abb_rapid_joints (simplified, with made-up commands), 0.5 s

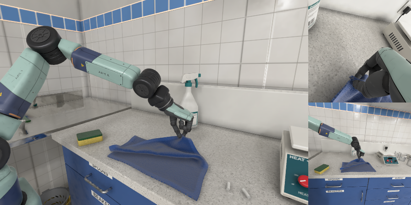R joints 80 -40 112 97 67 36 -38, 376 489 946, -1 9 -100, 72 69 6, 0, tips 14 40 124, 16 56 125, 6 44 65, -10 41 57, -21 40 52. Camera 634 -13 1202, -59 77 -23, 80 61 -1
MoveAbsJ [79.8,-39.9,112.3,97.0,67.5,36.3,-37.6], v10, fine, tool0;
g_MoveTo 0.0;
Set_thumb [14.2,40.3,124.0];
Set_index [16.3,55.9,125.5];
Set_middle [6.4,44.3,64.5];
Set_ring [-9.6,41.0,57.4];
Set_little [-21.3,40.4,51.8];

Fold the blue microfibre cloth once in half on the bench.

MoveAbsJ [81.3,-30.4,108.6,105.0,76.6,30.8,-34.8], v200, fine, tool0;
Set_thumb [19.9,73.5,105.7];
Set_index [23.7,21.9,106.1];
Set_middle [6.5,45.3,62.5];
Set_ring [-10.6,41.9,56.8];
Set_little [-21.0,40.5,51.6];
